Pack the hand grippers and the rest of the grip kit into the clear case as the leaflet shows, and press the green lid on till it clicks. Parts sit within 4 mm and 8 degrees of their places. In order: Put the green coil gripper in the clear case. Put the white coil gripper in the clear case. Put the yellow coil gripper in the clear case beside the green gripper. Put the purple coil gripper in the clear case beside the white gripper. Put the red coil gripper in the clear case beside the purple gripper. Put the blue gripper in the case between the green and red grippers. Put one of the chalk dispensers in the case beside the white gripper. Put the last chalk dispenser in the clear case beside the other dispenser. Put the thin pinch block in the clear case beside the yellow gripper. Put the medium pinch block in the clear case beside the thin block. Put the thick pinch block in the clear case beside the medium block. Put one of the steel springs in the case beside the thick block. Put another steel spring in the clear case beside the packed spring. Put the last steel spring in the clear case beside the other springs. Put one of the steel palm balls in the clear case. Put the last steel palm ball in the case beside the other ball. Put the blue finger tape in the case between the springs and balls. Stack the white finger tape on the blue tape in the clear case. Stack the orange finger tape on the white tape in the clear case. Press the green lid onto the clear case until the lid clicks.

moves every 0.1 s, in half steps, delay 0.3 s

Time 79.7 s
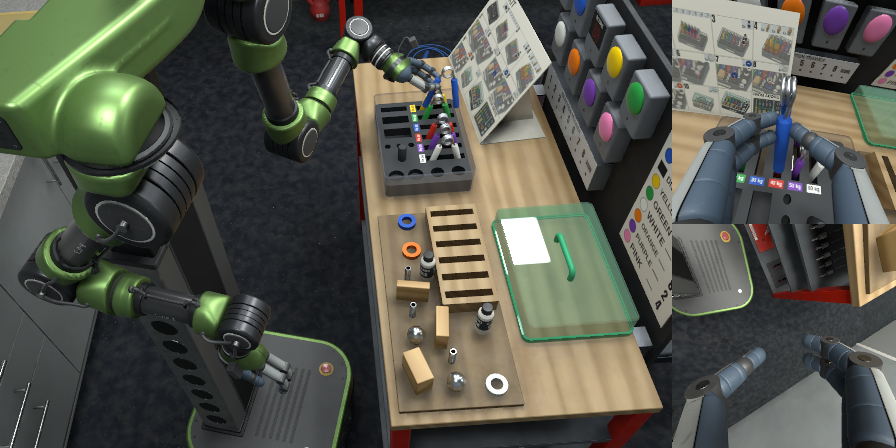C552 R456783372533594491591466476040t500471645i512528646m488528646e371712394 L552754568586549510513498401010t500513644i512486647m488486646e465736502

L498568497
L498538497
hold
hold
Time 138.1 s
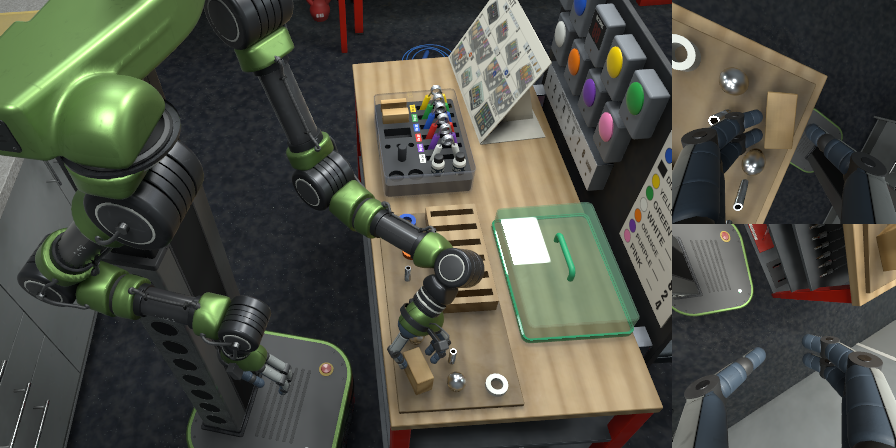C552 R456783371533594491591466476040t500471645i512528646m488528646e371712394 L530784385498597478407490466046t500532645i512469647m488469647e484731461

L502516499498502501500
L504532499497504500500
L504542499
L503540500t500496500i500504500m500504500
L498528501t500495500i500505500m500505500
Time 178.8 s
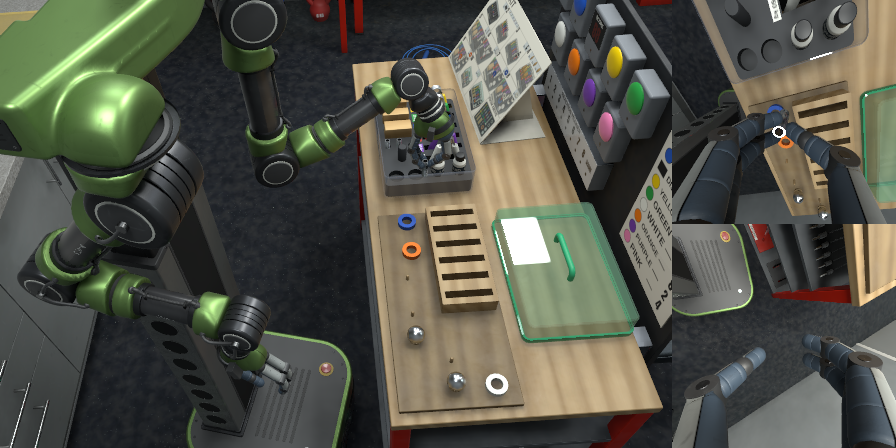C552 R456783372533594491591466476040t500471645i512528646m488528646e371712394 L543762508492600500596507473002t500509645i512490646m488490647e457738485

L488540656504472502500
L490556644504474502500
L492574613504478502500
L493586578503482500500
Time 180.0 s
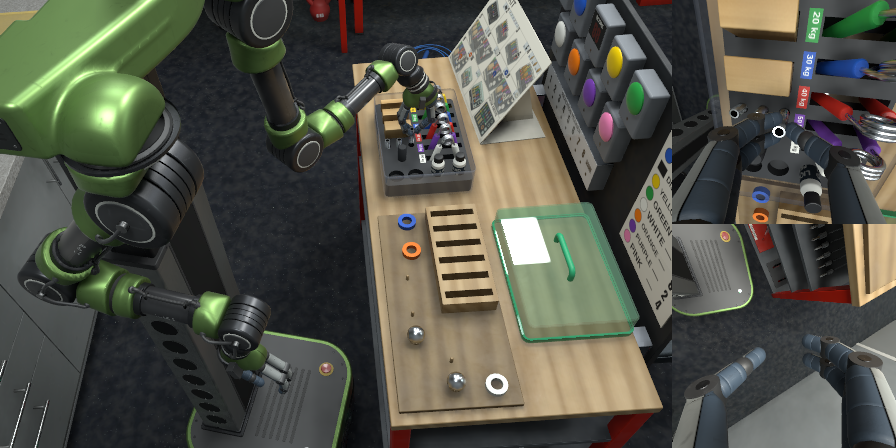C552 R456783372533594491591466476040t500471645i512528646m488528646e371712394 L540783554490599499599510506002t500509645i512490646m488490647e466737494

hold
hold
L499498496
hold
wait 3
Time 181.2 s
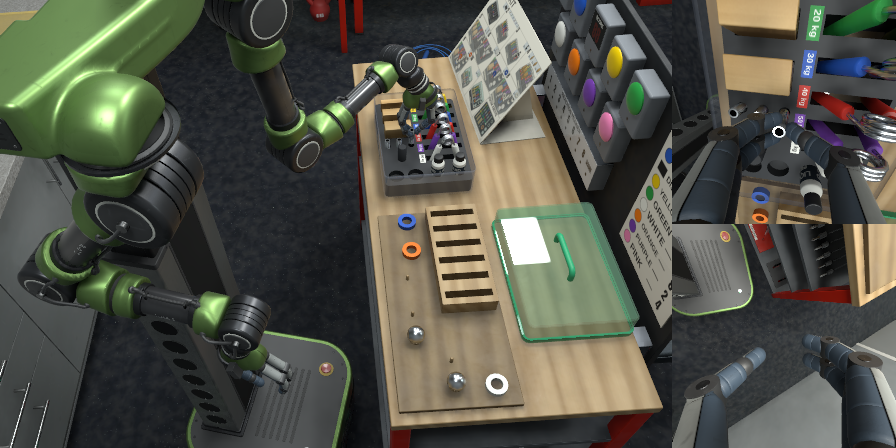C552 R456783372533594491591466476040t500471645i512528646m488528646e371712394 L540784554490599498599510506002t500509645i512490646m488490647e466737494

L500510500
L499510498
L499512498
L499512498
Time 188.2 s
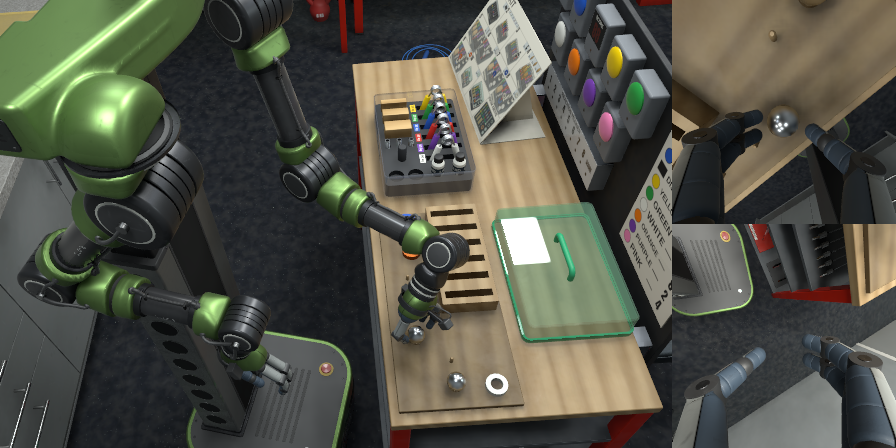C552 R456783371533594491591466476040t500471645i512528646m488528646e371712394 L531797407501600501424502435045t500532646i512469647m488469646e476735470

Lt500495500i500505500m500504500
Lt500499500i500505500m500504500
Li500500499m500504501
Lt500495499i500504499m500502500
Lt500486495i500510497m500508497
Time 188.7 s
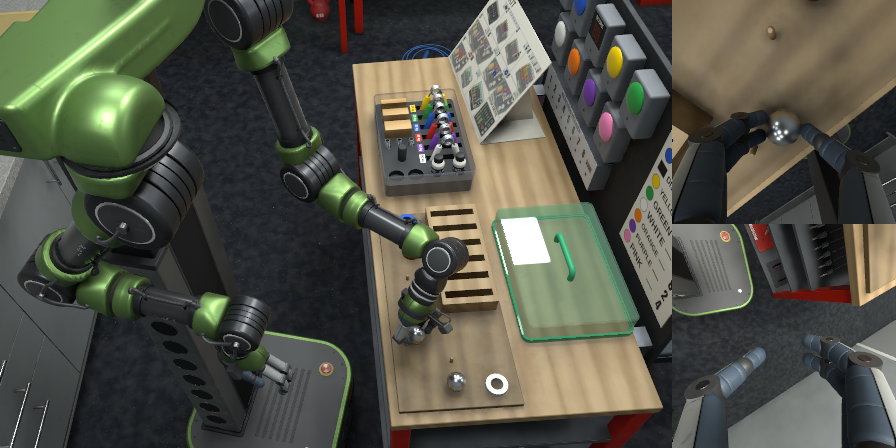C552 R456783371533594491591466476040t500471645i512528646m488528646e371712394 L532799407502600501424502435035t500527646i512474647m488475647e476735470

Lt500479493i500515496m500513496
L498496501t500484495i500512497m500510497
L498476501i500513497m500511497
L500454507499502496500
L506424528494512482500
L512406556489524466500
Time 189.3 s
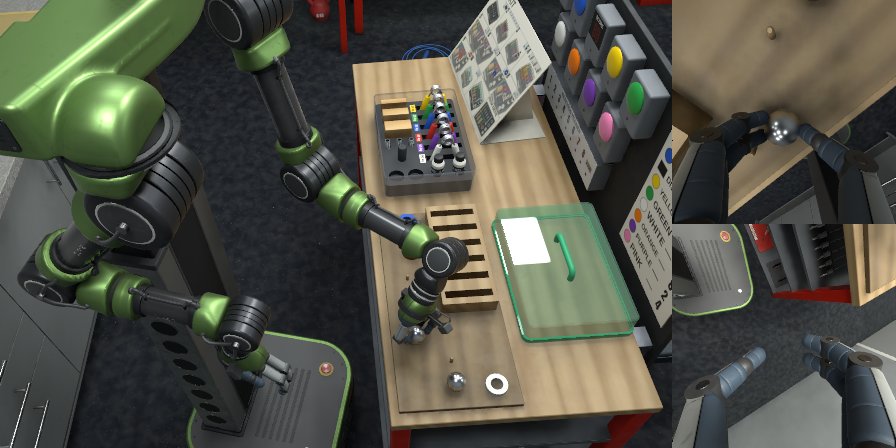C552 R456783371533594491591466476040t500471645i512528646m488528646e371712394 L531799407502600501424502435032t500524645i512475647m488475646e476735470

L514406589486536451500t500484494i500515495m500513496
L514420617486544441500t500482494i500517495m500515496
L511442633492552439500t500480492i500518494m500516494
L508456638498556437500
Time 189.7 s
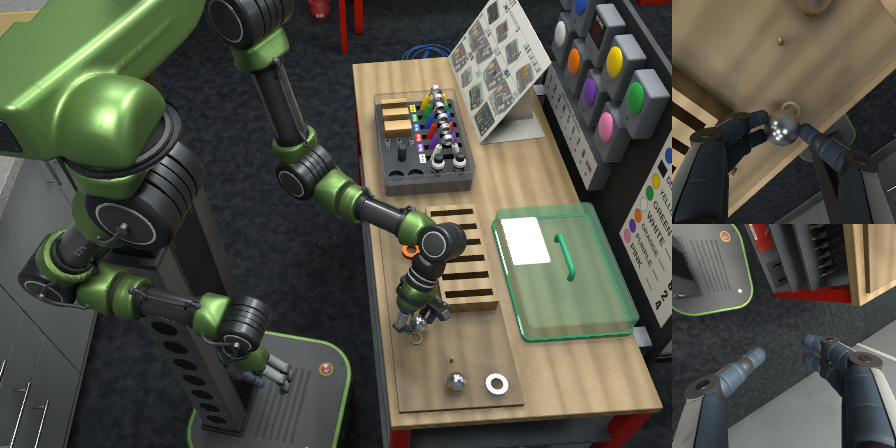C552 R456783371533594491591466476040t500471645i512528646m488528646e371712394 L533786412514599497419509441031t500524645i512475647m488475646e469737477

L505468638506560441500
L503476635511564444500t500480493m500516495
L500482632518566450500
L499484630523568453500
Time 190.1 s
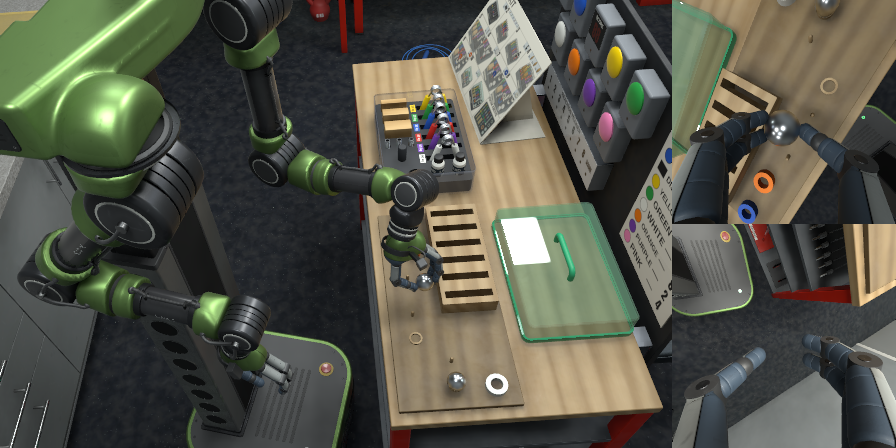C552 R456783372533594491591466476040t500471645i512528646m488528646e371712394 L536776433544588482413536466031t500524645i512475647m488476646e449738489

L496486630529570459500
L495488631535572467500
L493490632538572474500
L494492634543572484500
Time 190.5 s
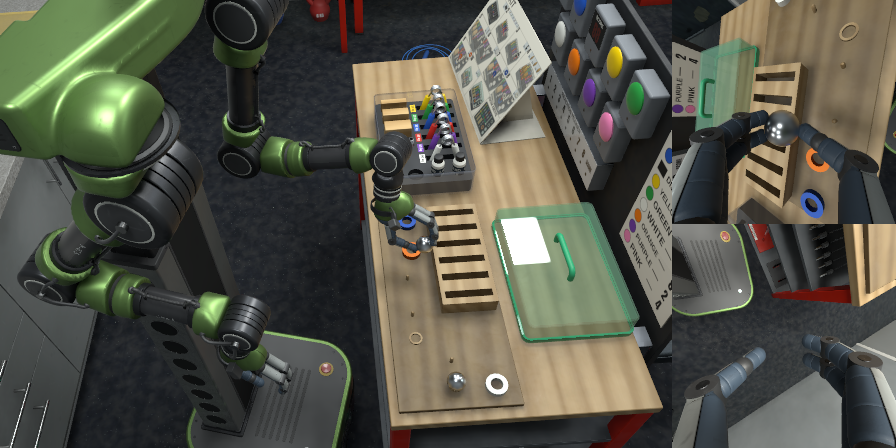C552 R456783372533594491591466476040t500471645i512528646m488528646e371712394 L537773455559575469422562502031t500524645i512475647m488476646e434736489

L492494638544572492500
L491494639546572501500
L487494644544572512500
L485496648544570520500
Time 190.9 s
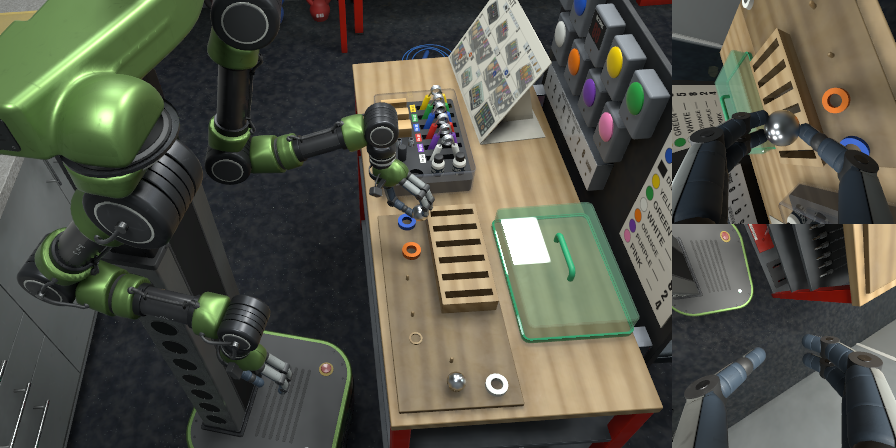C552 R456783372533594491591466476040t500471645i512528646m488528646e371712394 L536770477555573460442568546031t500524645i512475647m488476646e432735482

L481496653540566528500
L477498651535560531500
L475504638528550531500
L474512616523538528500
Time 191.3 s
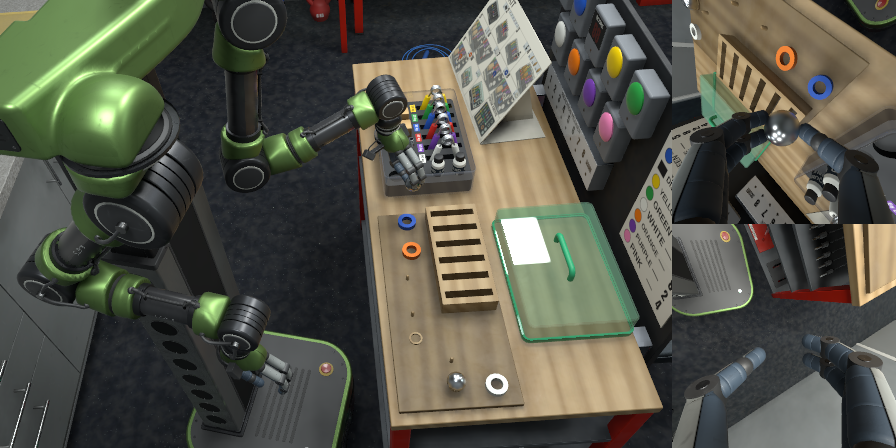C552 R456783372533594491591466476040t500471645i512528646m488528646e371712394 L533770501533586461466550580031t500524645i512475647m488476646e445738481

L478526581516524518500
L484542549
L492564523
L496578508
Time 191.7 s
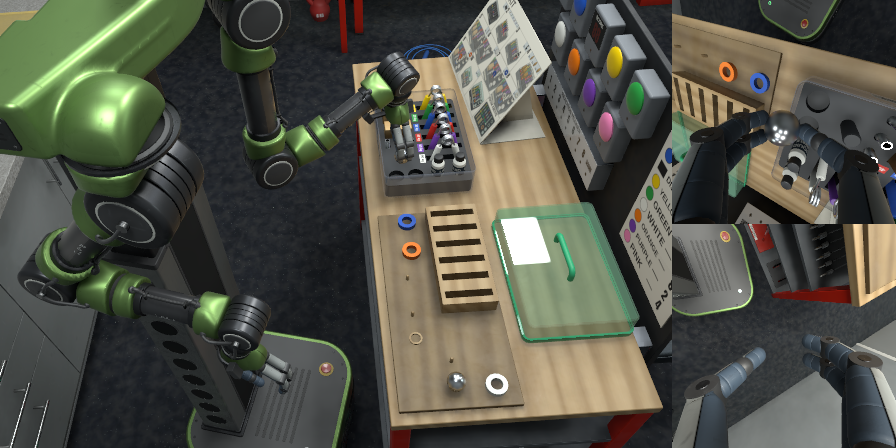C552 R456783372533594491591466476040t500471645i512528646m488528646e371712394 L528771523508595469483532593031t500524645i512475647m488476646e455738484

L498576501
L500560500
L500534500
hold
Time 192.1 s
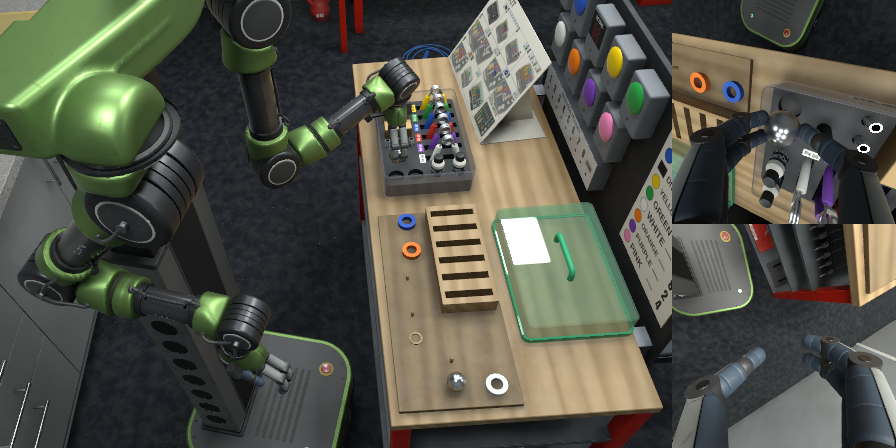C552 R456783372533594491591466476040t500471645i512528646m488528646e371712394 L527782527505596471486530594031t500524645i512475647m488476646e453738483

hold
hold
hold
hold
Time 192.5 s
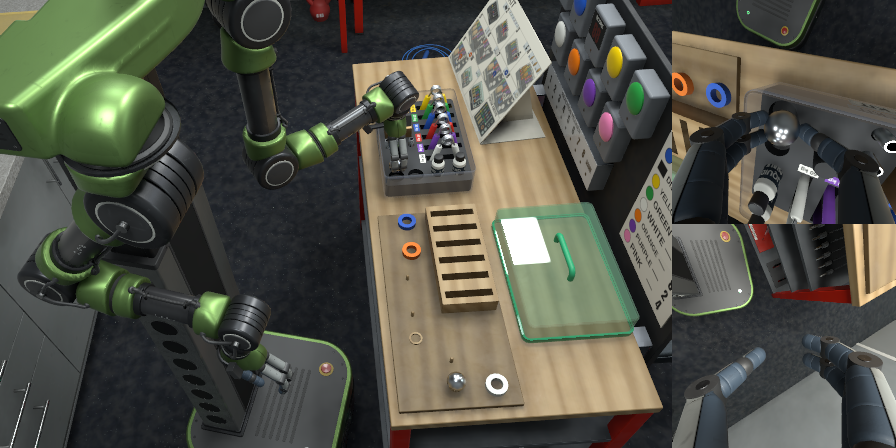C552 R456783372533594491591466476040t500471645i512528646m488528646e371712394 L527788528505596471486529595031t500524645i512475647m488476646e453738483

hold
hold
L500498497
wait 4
L497500500
L497502500498502501500
L497504500
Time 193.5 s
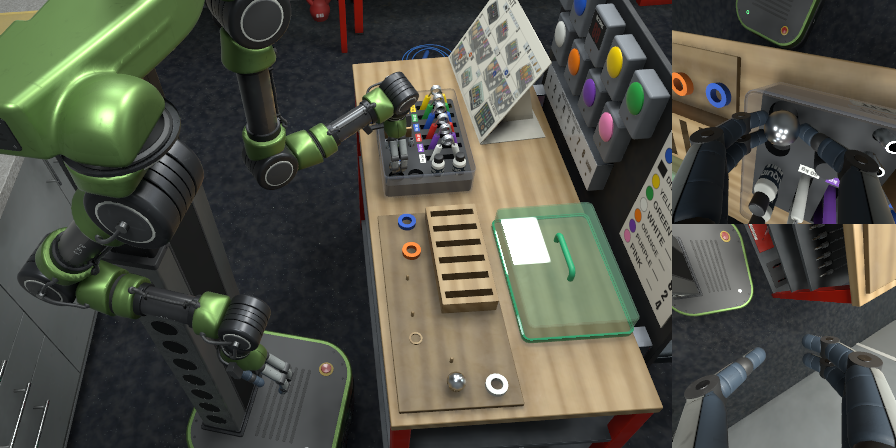C552 R456783372533594491591466476040t500471645i512528646m488528646e371712394 L527788527505596471486529595031t500524645i512475647m488476646e453738483

L498506501
L500508500t500481494i500519494
L500508500
L500508500
L499508498
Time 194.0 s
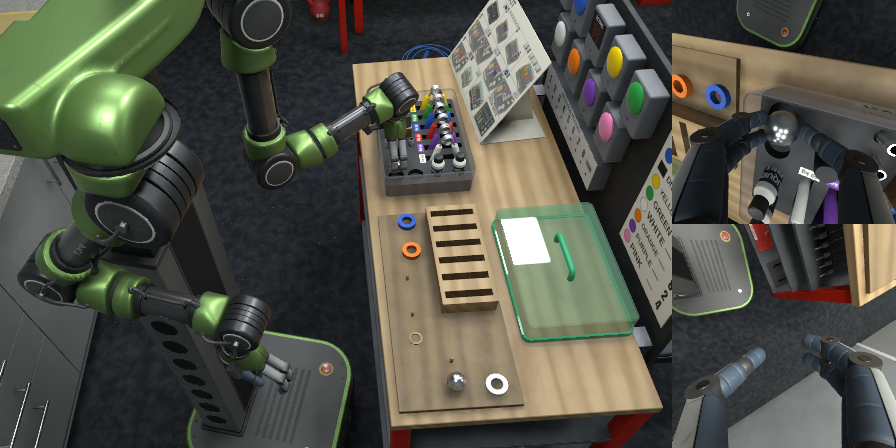C552 R456783372533594491591466476040t500471645i512528646m488528646e371712394 L526789527504595470486530594031t500524645i512475647m488476646e453738483

L499506498
hold
hold
hold
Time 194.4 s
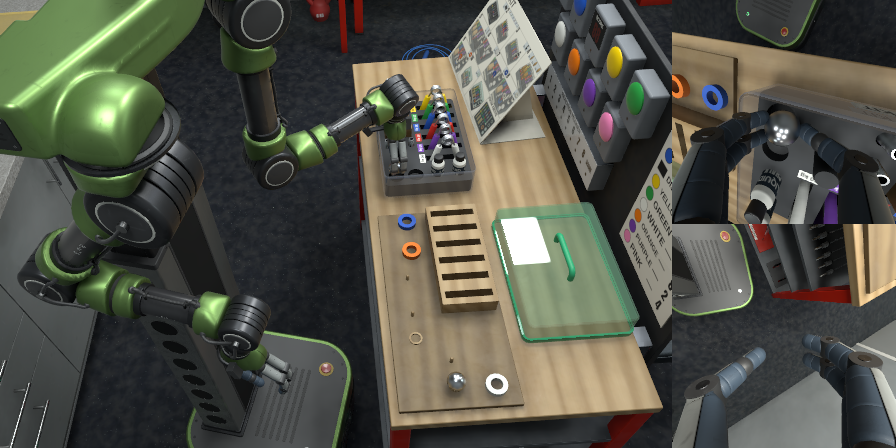C552 R456783372533594491591466476040t500471645i512528646m488528646e371712394 L526791527504595470486530594031t500524645i512476647m488476646e453738483

Lt500485495i500514495m500512496
Lt500495499i500505499m500504499
Lt500501500i500499500m500499500
Lt500502500i500498500m500498500
Lt500503500i500497500m500497500
hold
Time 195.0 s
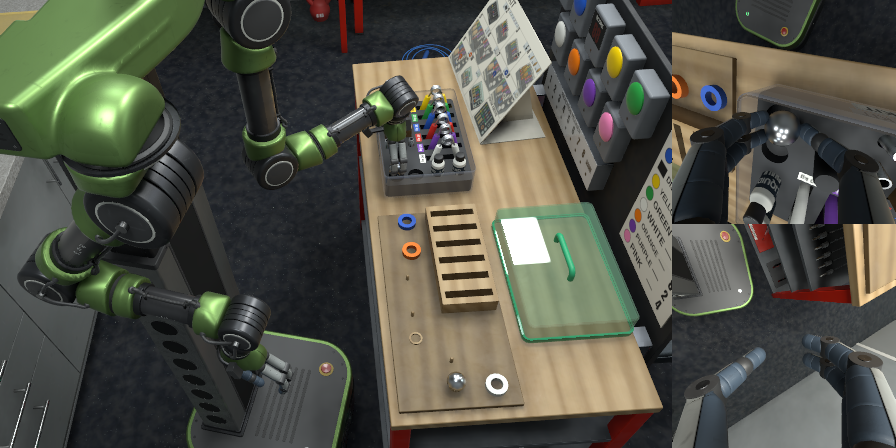C552 R456783372533594491591466476040t500471645i512528646m488528646e371712394 L526791527504595470486530594032t500525645i512475647m488476646e453738483

hold
Li500499500
L498496501t500501500m500499500
L498478504
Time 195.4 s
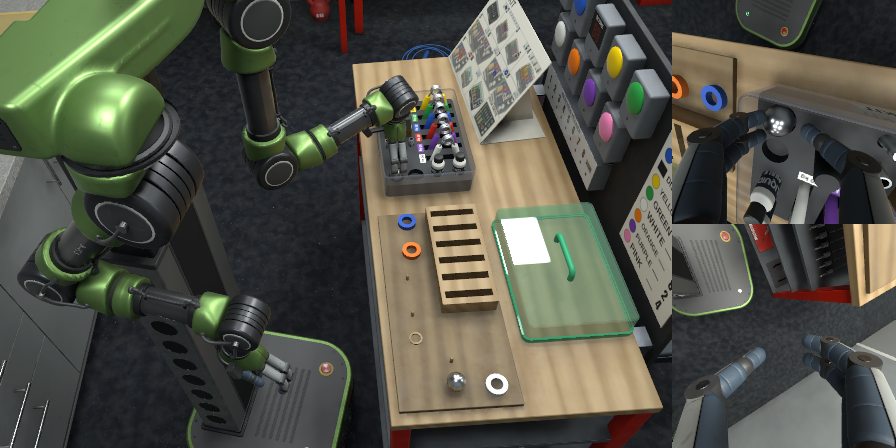C552 R456783372533594491591466476040t500471645i512528646m488528646e371712394 L526791527504595470486530594038t500528645i512472647m488473646e453738483

L500456503t500504500i500497500m500497500
L504438482502504499500
L508432450504508499500
L514442405506516498500t500501500
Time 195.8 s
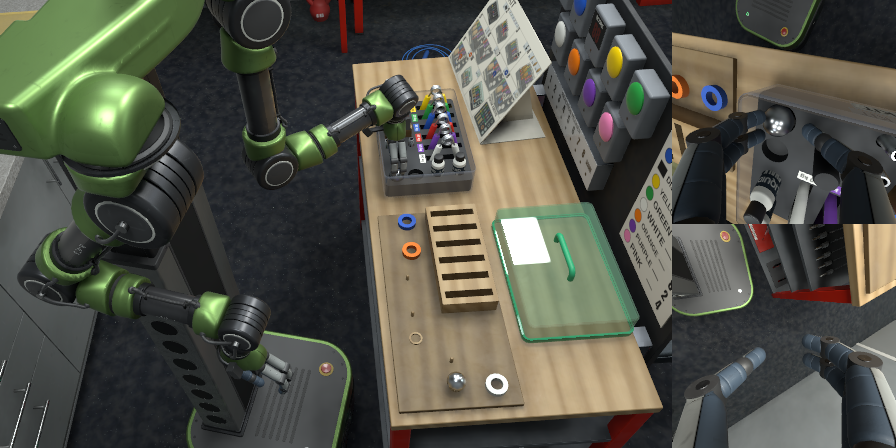C552 R456783372533594491591466476040t500471645i512528646m488528646e371712394 L526789528504595470486530594040t500529645i512472647m488472646e453738483

L521456370506520495500
L524472348508524494500
L526482339508526494500
L526490337508530494500
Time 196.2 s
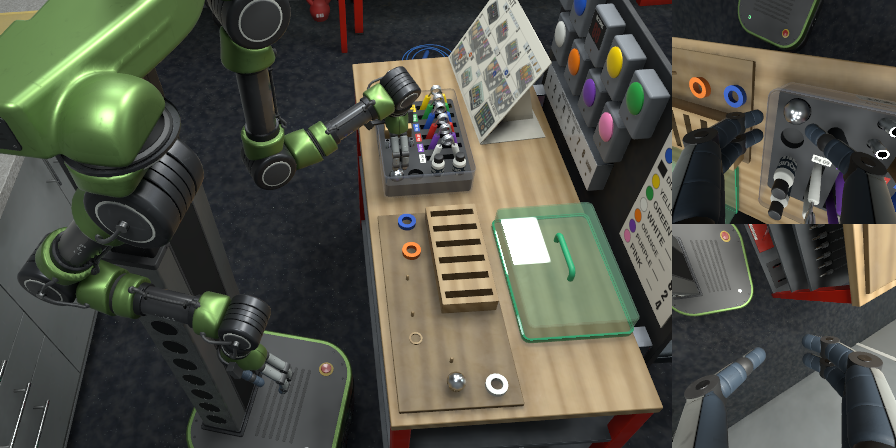C552 R456783372533594491591466476040t500471645i512528646m488528646e371712393 L528779518503596473492527596045t500532645i512469647m488470646e449738482

L526492337506532495500
L526496337506532495500
L526498337506534495500
L528498335508534494500
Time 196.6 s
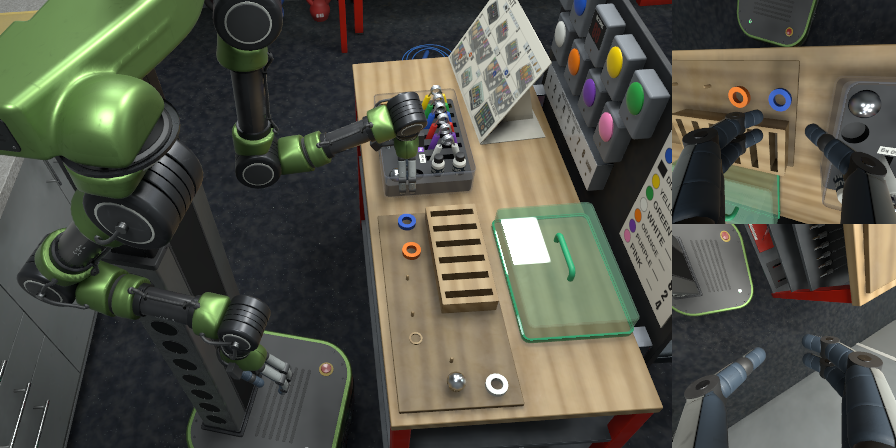C552 R456783372533594491591466476040t500471645i512528646m488528646e371712393 L532776492503598479508521597045t500532645i512469647m488470646e446738486

L528500335508536494500
L528500335508536497500
L528502335508536497500
L526502334508536497500
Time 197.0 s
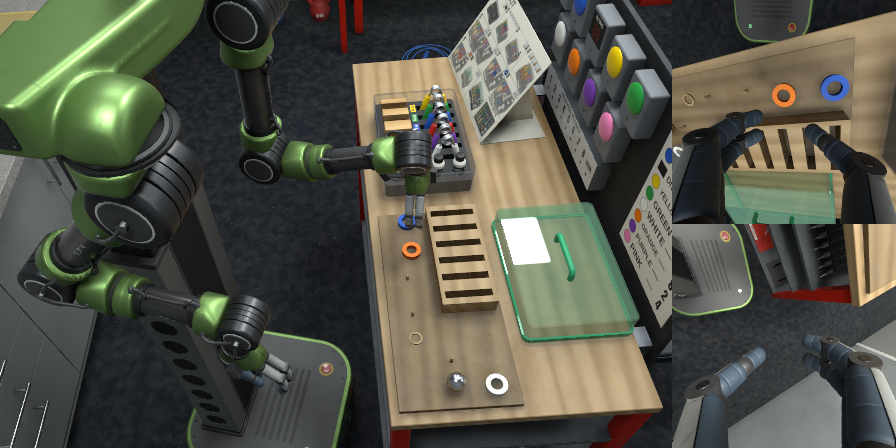C552 R456783372533594491591466476040t500471645i512528646m488528646e371712393 L537775465502599484527515595045t500532645i512469647m488470646e454738486

L526504334508536497500
L526504334507536500500
L528506335507534500500
L528510335507532500500
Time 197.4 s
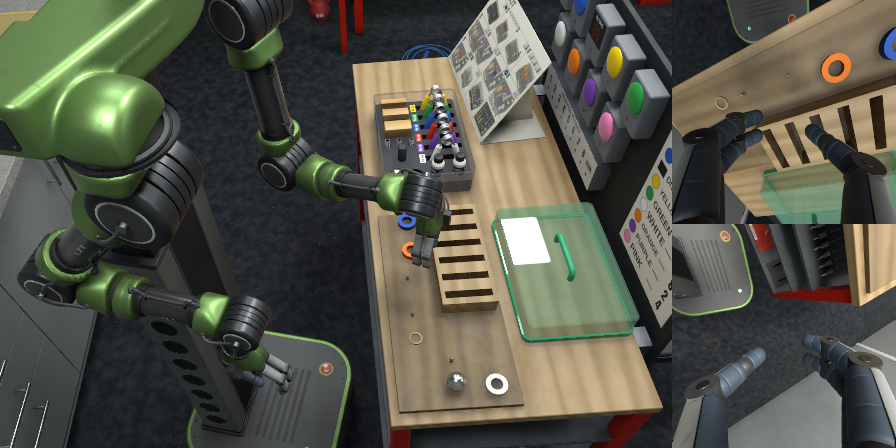C552 R456783372533594491591466476040t500471645i512528646m488528646e371712393 L541776437501599489546509588045t500532645i512469647m488470646e467737477

L526514337507530500500
L527520338504530499500
L525528345504528499500
L521544367503522500500
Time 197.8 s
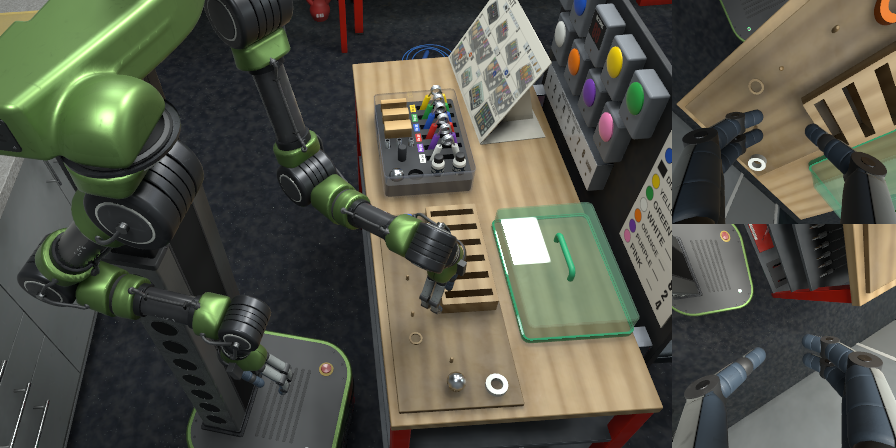C552 R456783371533594491591466476040t500471645i512528646m488528646e371712393 L546777410500600495562504578045t500532645i512469647m488470646e479732460

L516556397503518500500
L510560436
L506552468
L503534490
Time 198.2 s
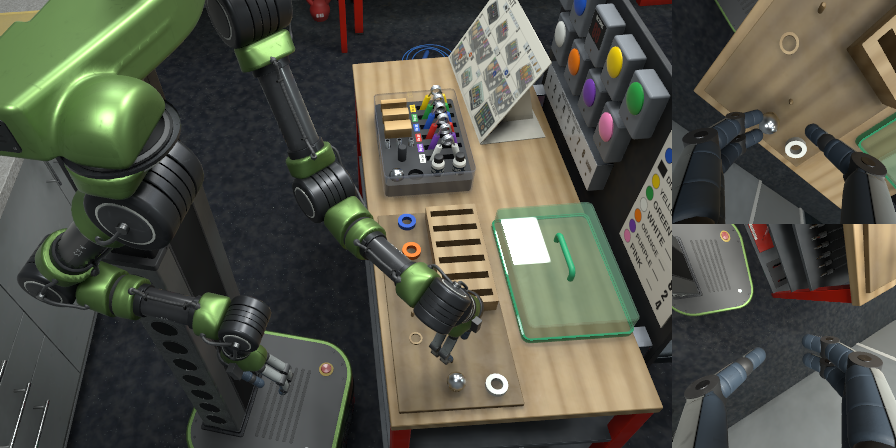C552 R456783371533594491591466476040t500471645i512528646m488528646e371712393 L550783385499600499573502568045t500532645i512469647m488470646e488722442

L500516500499502498500
L500504503
hold
hold
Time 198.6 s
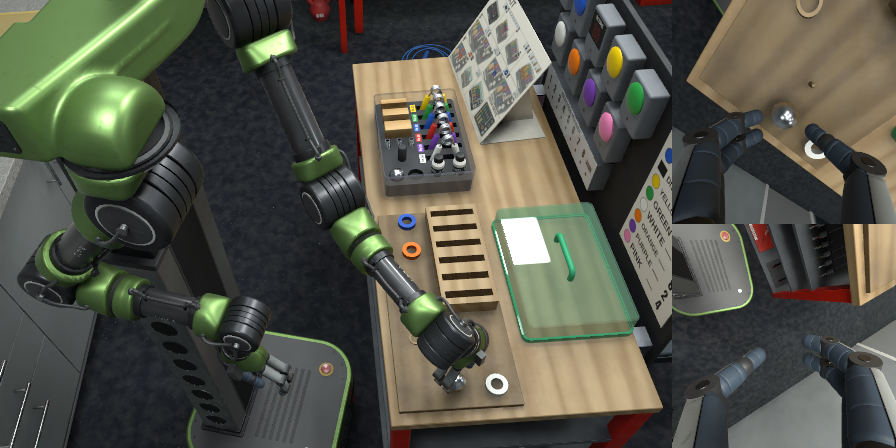C552 R456783371533594491591466476040t500471645i512528646m488528646e371712393 L551791379498600499576502565045t500532645i512469647m488470646e490718437

hold
hold
L498498504
hold
hold
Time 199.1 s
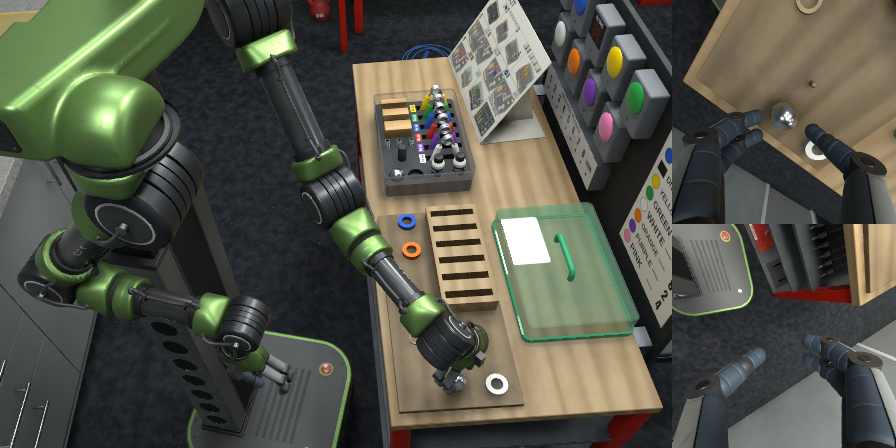C552 R456783371533594491591466476040t500471645i512528646m488528646e371712394 L551791379499600499576501565045t500532645i512469647m488470646e490718437

hold
L499516506498500501500
L500532507
L500542507
L501538504498500501500t500496500i500505500m500504500
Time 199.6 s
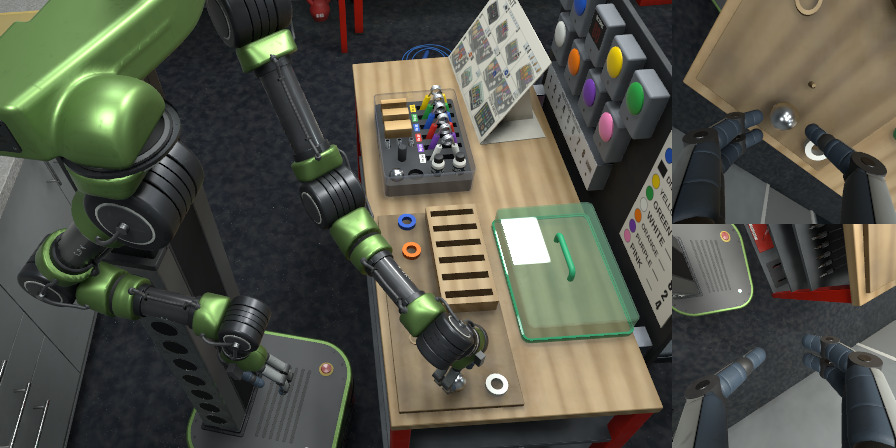C552 R456783371533594491591466476040t500471645i512528646m488528646e371712394 L551792379499600499576502565045t500532645i512469647m488470646e490719438

L500526503t500495500
Li500505500m500504500
Lt500495500i500505500m500504500
Lt500495500i500501500m500499500
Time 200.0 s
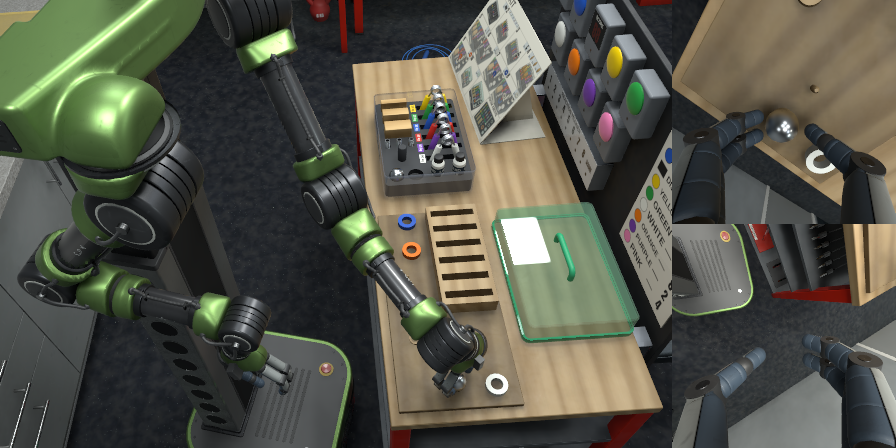C552 R456783371533594491591466476040t500471645i512528646m488528646e371712394 L551798380498600498576503565040t500529645i512472647m488472646e491717437

Lm500499500
Lt500497499i500504499m500503500
Lt500490496i500511497m500510498
Lt500482493i500518495m500516496
Lt500480492i500519494m500517495
